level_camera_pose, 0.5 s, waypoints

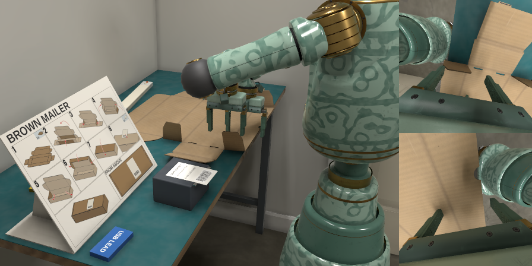R 157 670 1412, -2 99 -14, 93 -4 -37, 110. L 87 614 1307, 2 100 -1, -93 2 36, 94. Base. Camera 688, 0 43 90, 100 -1 0
R539668603498599486593496463110 L522654577502600499407502536094 B500500500

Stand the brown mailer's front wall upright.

R540670603504599483593490464110 L507652582500600500407500536091
